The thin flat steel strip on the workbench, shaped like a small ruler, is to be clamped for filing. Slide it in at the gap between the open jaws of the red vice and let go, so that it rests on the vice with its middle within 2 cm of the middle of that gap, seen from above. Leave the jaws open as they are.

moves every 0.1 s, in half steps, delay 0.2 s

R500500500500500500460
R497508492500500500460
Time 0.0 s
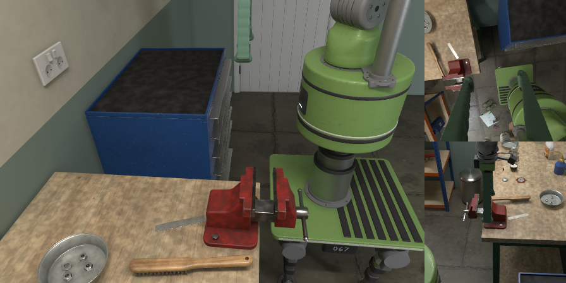C536 R517577455500600500513500599140e597459497

R489518480500498500460
R475534462500494500500
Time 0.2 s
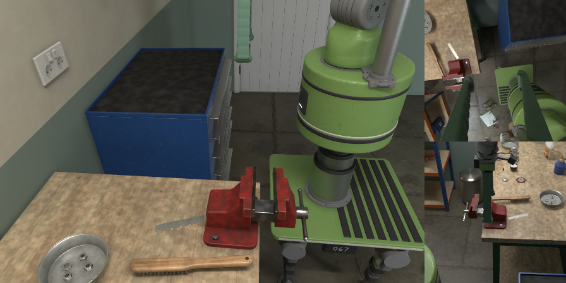C536 R517577454500600500513500599140e596459497

R464548444500492500460
R457558433500490500460
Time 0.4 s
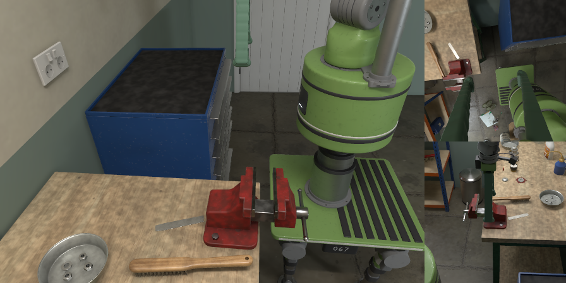C536 R515579451500600500512500599136e594459496

R455564429499490502460
R454566428496490502460
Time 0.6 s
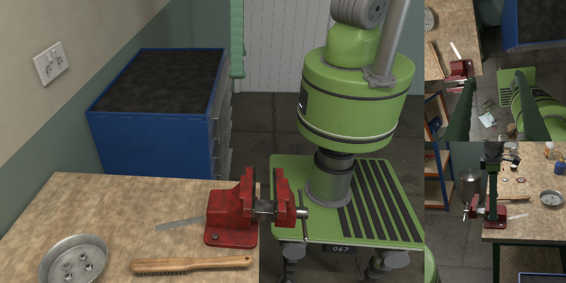C536 R511585445501600501508499600120e587461491

R454566428496490502460
R452566427497490503460
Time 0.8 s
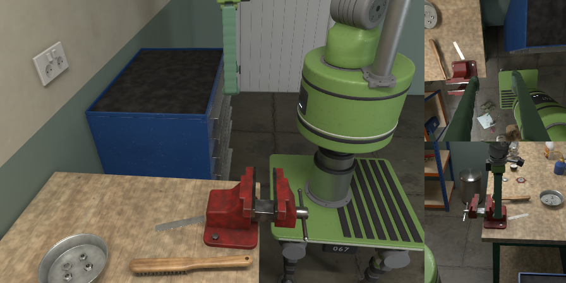C536 R506593437501600501504499600102e579464484

R452566427497490503460
R452564427497490503460
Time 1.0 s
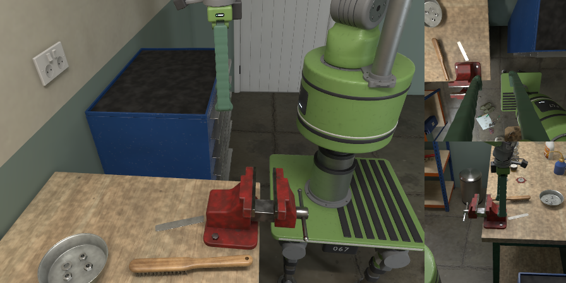C536 R499602427501600501499499600079e567471474

R452564427497490503460
R452566427496488502460
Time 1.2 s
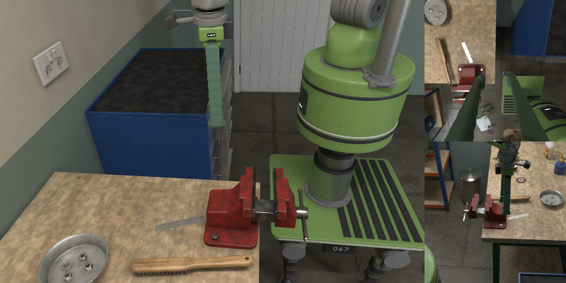C536 R494609419501600501496499600061e560477467

R454566425496488502460
R452566427497490503460
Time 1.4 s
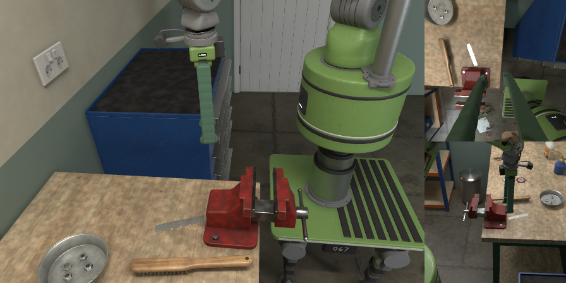C536 R490615412501600501492499600048e556480464

R452566427497490503466
R454568428497490503500
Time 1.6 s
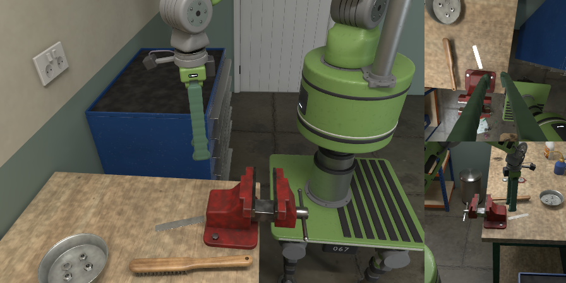C536 R484624402501600501487499599025e547492454

R454570431497490503500
R460574439497492503500
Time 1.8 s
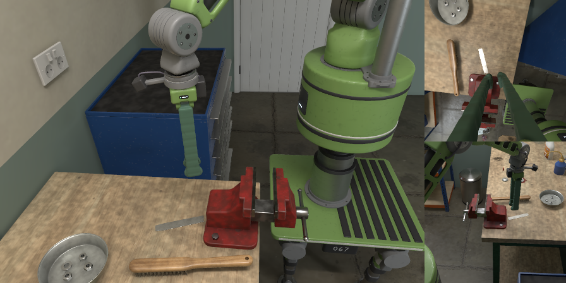C536 R479632394501600502483499599007e542502448

R470578452496494502500
R480568472
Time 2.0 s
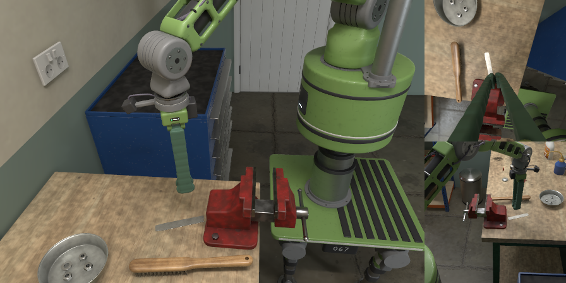C536 R475638389501600502481499598000e540508445

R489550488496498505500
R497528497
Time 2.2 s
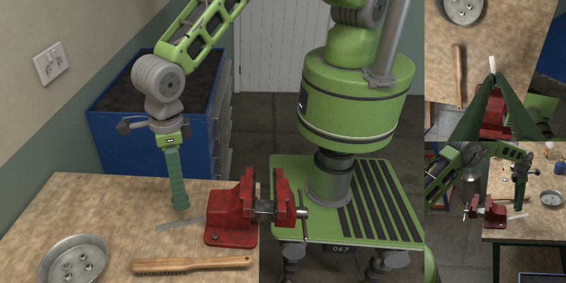C536 R472648384502600501479499598000e535521440

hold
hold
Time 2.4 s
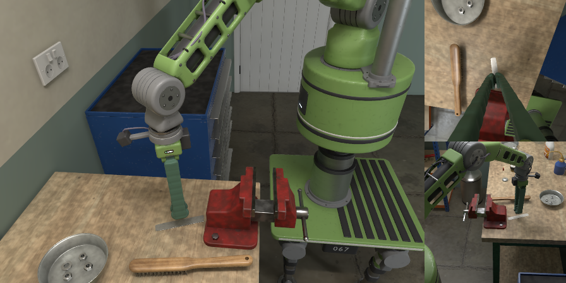C536 R472652384500600501478500598000e535522439

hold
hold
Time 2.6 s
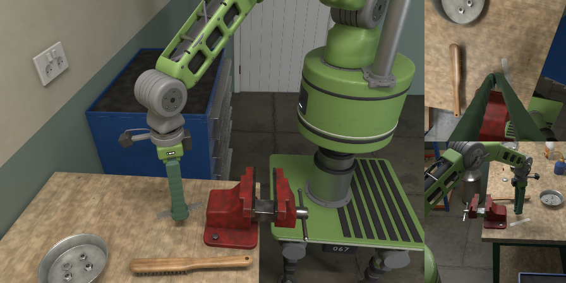C536 R472652384500600500478500598000e535522439

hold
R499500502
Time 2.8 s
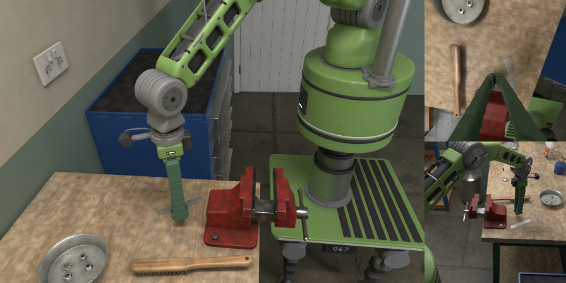C536 R472652384500600500478500598000e535522439

R498500517500494500500
R496500539500488500500
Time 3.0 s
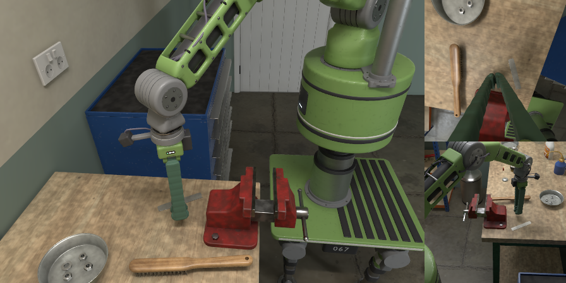C536 R472652384500600500478500598000e535521439

R491502562500482500500
R489508573501480498500
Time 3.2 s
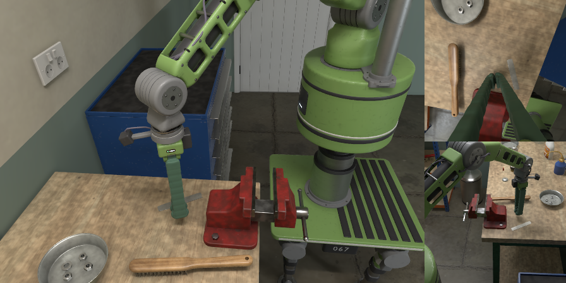C536 R471652388499600500474500597000e535519441

R494520550501486498500
R497530519
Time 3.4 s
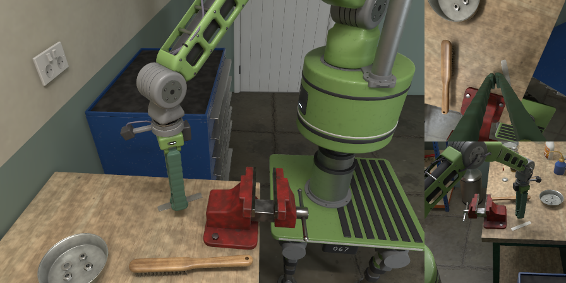C536 R470652394499600500468500595000e534517443

R500522503
hold
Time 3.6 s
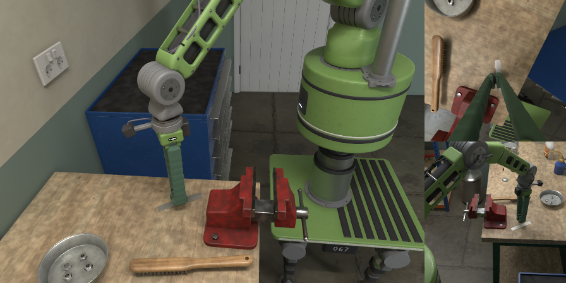C536 R470655398500600500464500593000e533516446

hold
hold
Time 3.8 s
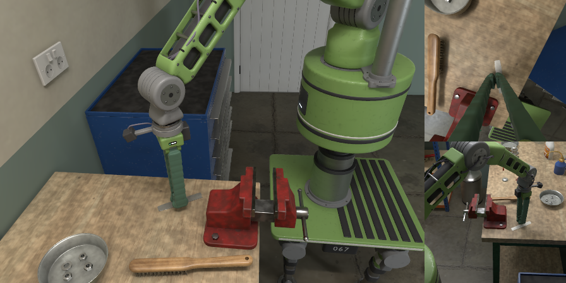C536 R470657399500600500464500593000e532518446

hold
R500500500
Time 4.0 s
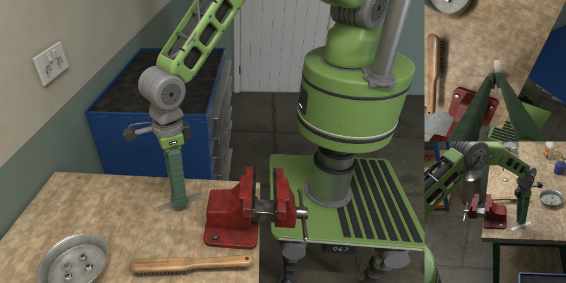C536 R470657399500600500464500593000e532517446

R499504507500498500500
R499510523
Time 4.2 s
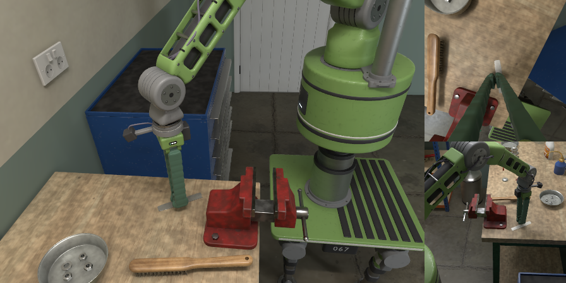C536 R470656399500600500464500593000e532517446

R499516526
R499522513
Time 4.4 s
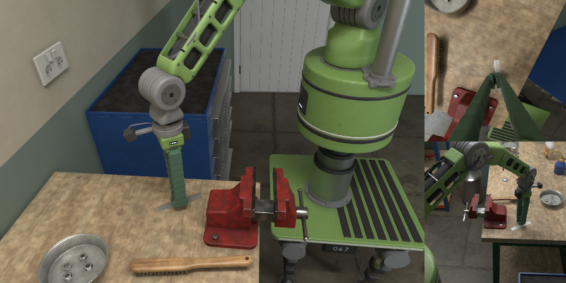C536 R470657400500600500463500593000e532518446

R496522505500496500500
R486512509500490500500
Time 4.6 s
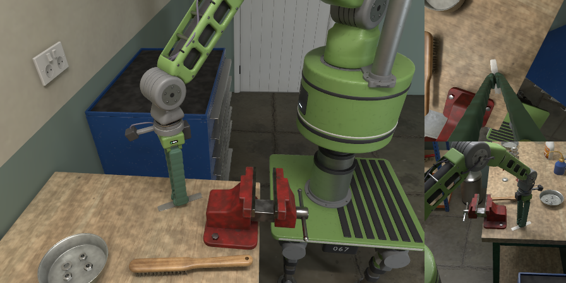C536 R470659403500600500463500593000e531517447

R477510520500482500500
R471510528500474500500
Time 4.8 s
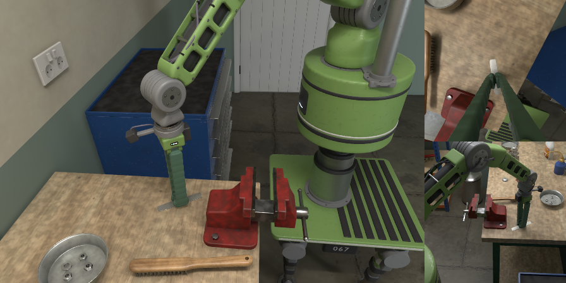C536 R469660403500600500461500592000e531518447

R467510529500468500500
R464510532500464500500
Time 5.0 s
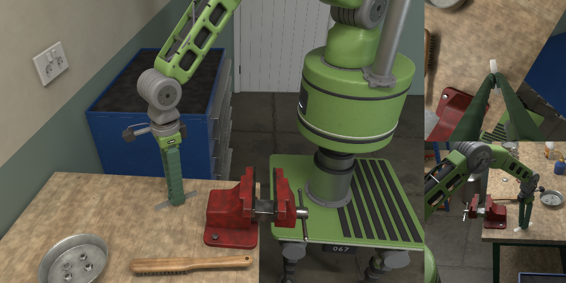C536 R465660406500600500451500587000e529519449

R464510532502464501500
R464510532502464501500
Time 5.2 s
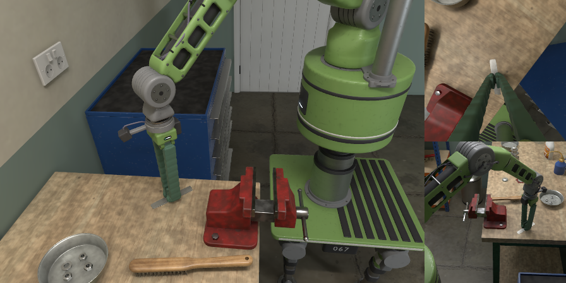C536 R463660408500600499443501582000e528520450

R464510532502462501500
R464510532500462500500
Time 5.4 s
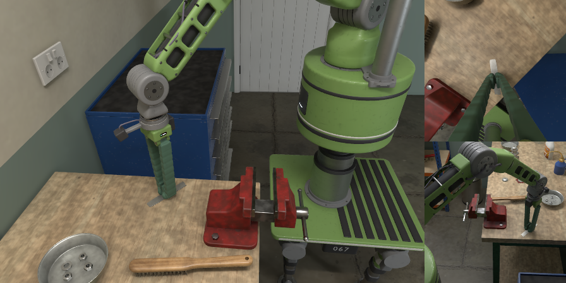C536 R458660412500600499429500571000e525522453

R464510532500464500500
R465510534502464501500
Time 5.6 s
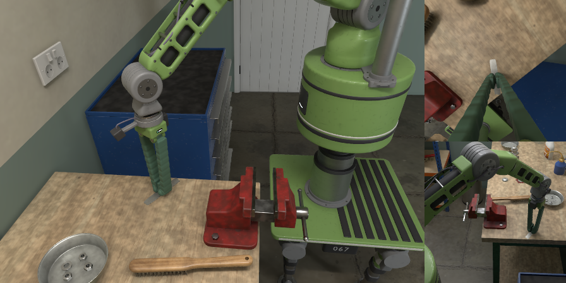C536 R455660415500600499422500563000e524522454

R467510532502464501500
R467510529502466501500
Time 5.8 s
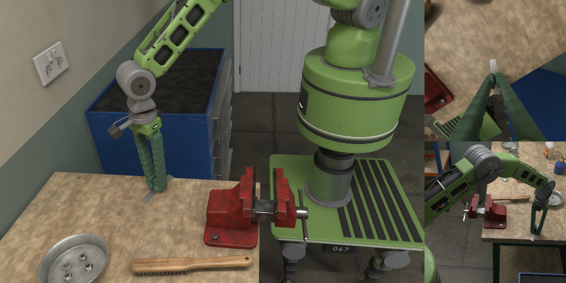C536 R451660418500600499414501552000e522524456

R471510525502472501500
R480510520500480500500
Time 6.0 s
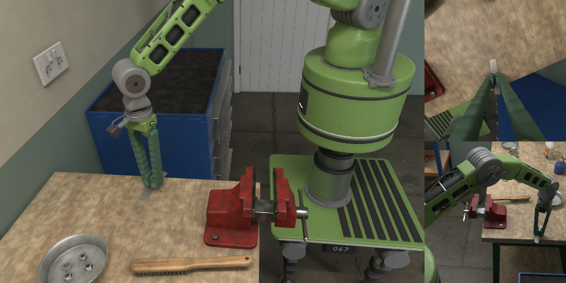C536 R446660422500600499407500537000e519526459

R488510514500488500500
hold
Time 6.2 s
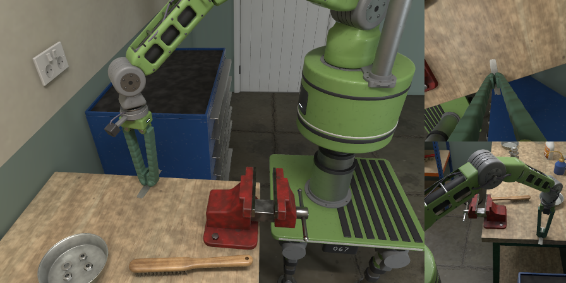C536 R445660423500600499405500530000e519527459

hold
hold
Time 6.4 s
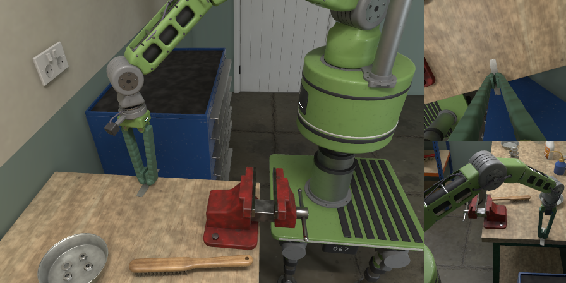C536 R444660424500600499404500527000e518528460

R499494504499500502536
R501480508493500502500
R506478521483500504500
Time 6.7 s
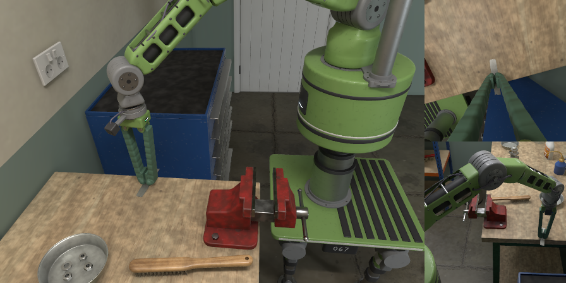C536 R444660424500600499404500527000e518527461

R509486535473498506500
R513494546467500508500
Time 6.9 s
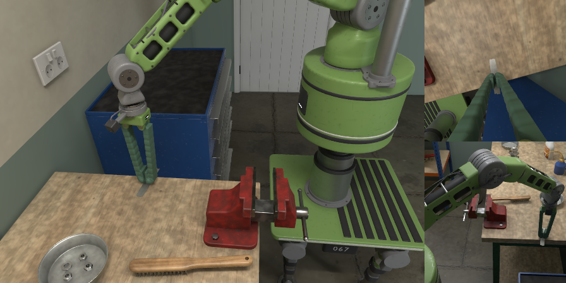C536 R444658425499600497404500527000e519524462

R513496549465500509500
R513500543469500508500
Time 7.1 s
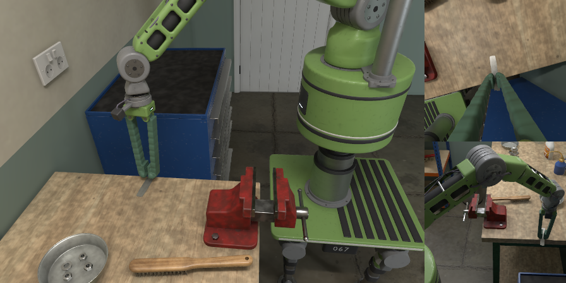C536 R445657430496599484404500526012e520514472

R509508535476500506500
R504524522486500504500
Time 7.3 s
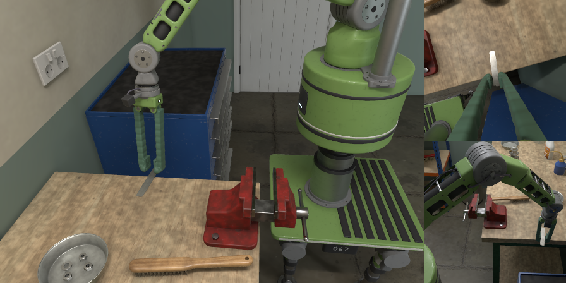C536 R447656436492595472404499527029e520510479

R502536510493500502485
R502540501
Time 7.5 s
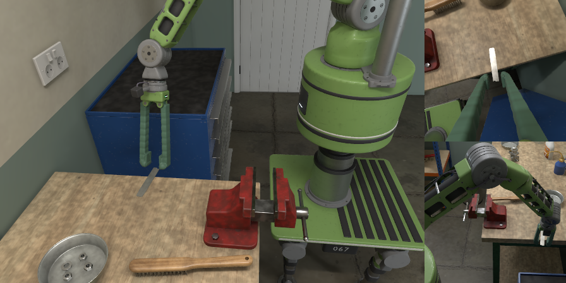C536 R448657438490593465404500527042e520509482

R501534498
R500518500
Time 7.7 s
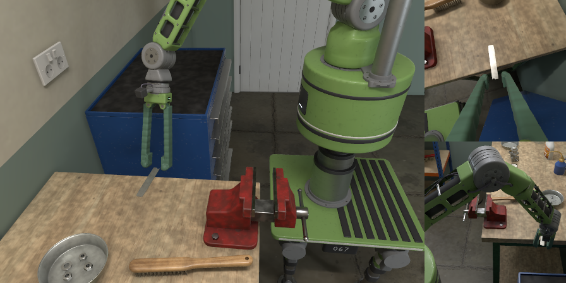C536 R448661440489592463404499527042e518511484

R500506500
R500500500500500500500
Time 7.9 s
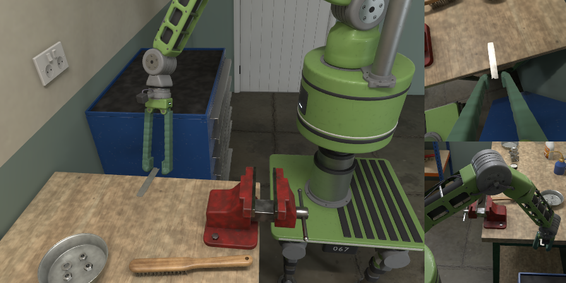C536 R448665440489592462404500527037e517514483

R500500500500500500473
hold
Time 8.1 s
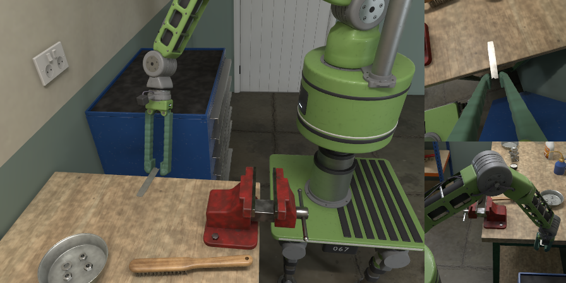C536 R448666440489592462404500527027e516515483

hold
hold
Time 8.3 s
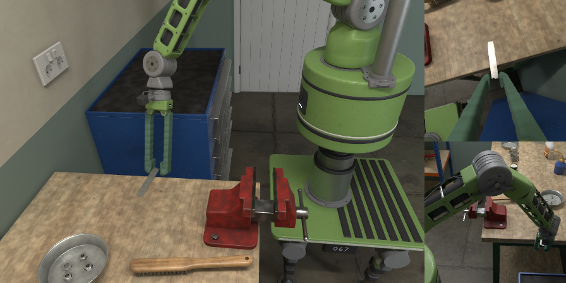C536 R448666440489592462404500527023e516515483

hold
hold
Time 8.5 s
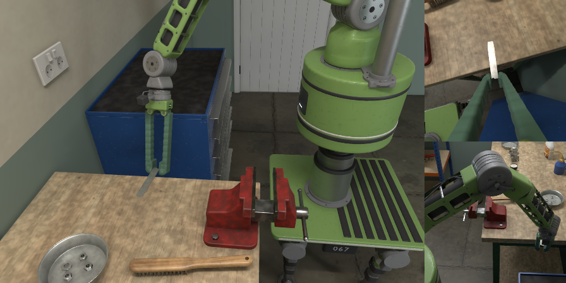C536 R448666440489592462404500527017e516515483

hold
hold
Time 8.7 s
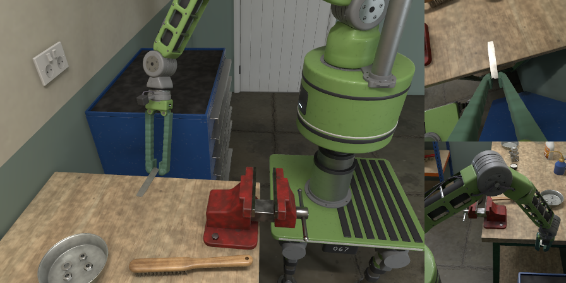C536 R448666440489592462404500527017e516515483

R500488500
R500472497
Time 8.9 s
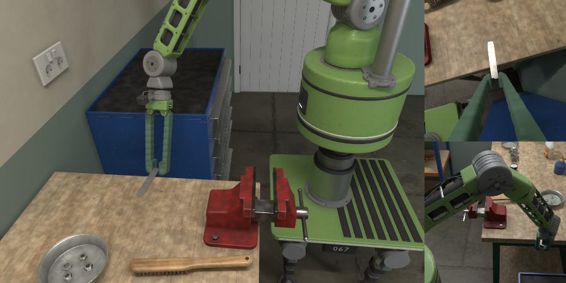C536 R448666440489592462404500527017e516515483

R502452491500496500500
R504442480501492498500
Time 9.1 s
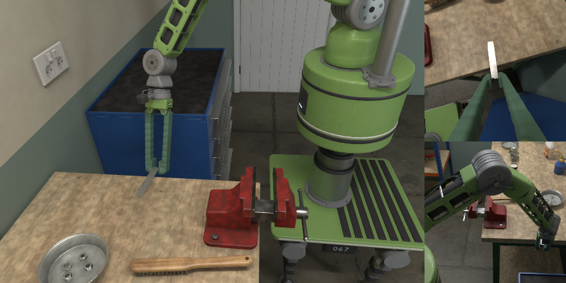C536 R448664440489592462404500527017e517514484

R506446466500486497500
R504454456498482499500
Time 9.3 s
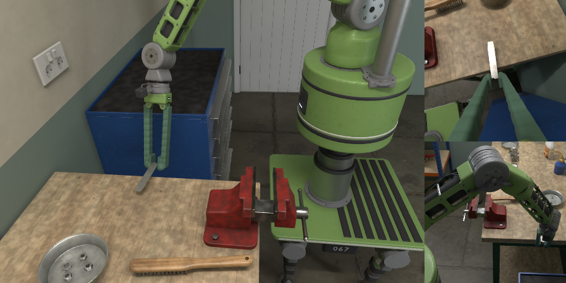C536 R448656438490592462403499524017e520509483

R503468463498486499500
R503480476500490500500
